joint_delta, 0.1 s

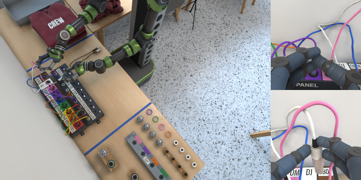R joints -17 14 82 57 -29 37, 749 -12 997, 98 1 -20, 2 -100 5, 10, tips 0 -15 144, 12 9 146, -12 15 146. L joints -5 0 87 87 -35 1, 677 117 957, 100 0 -6, 0 -100 -4, 0, tips 0 3 143, 12 -2 145, -12 -1 145. Torso joints 664. Base. Camera 697 696 2020, -29 -22 -93, -77 63 9

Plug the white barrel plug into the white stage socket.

R500500500503500499490t500517492i500485493m500486494 L498507498475504549500t500500498i500499498m500499498 B500500500
